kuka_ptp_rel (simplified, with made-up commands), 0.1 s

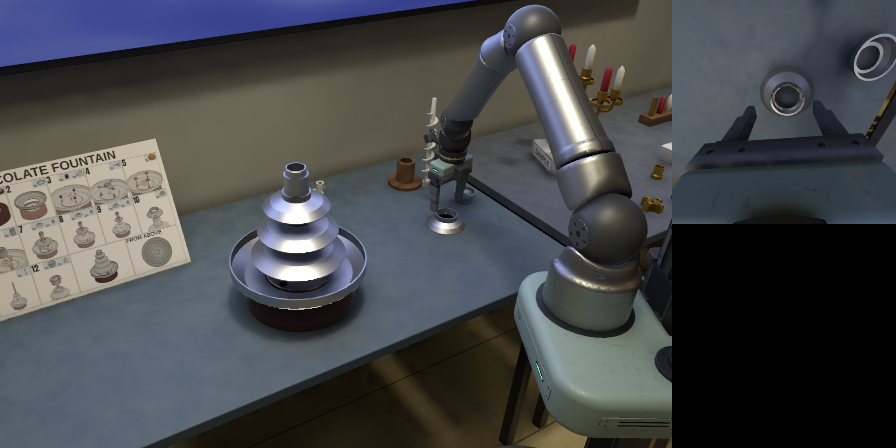R joints 73 47 0 96 0 36 -23, 196 -526 73, 0 0 -100, -78 -63 0, 82. Torso joints 504. Base. Camera 476 828 874, 0 -84 -54, -100 -1 1

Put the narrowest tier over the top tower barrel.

PTP_REL {A1 0.04, A2 0.12, A3 -0.01, A4 -0.10, A5 0.00, A6 -0.03, A7 -0.05}
